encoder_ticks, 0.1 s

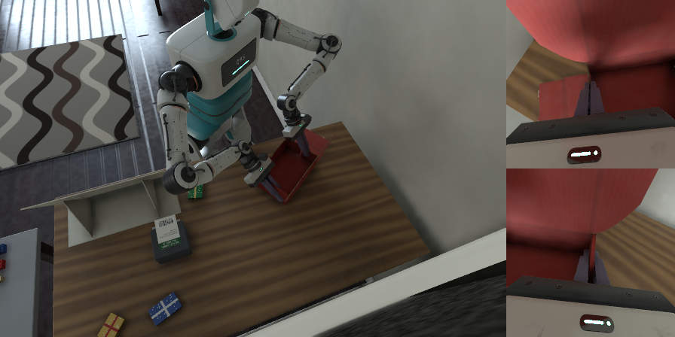R joints 72 46 -118 124 -4 -76 110, 493 -189 36, 82 -1 -58, -1 -100 0, 9. L joints 83 22 -108 115 41 -79 102, 471 52 55, 55 -1 -84, -3 -100 -1, 2. Torso joints 356. Base. Camera 652 -671 1042, -28 44 -85, 81 58 3
2864,2576,707,3458,2006,1184,3303,9,2994,2304,814,3358,2515,1147,3208,2,356,0,0,2048

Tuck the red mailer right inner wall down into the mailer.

2846,2565,682,3433,1946,1184,3337,9,2990,2296,808,3341,2522,1149,3199,0,354,0,0,2048
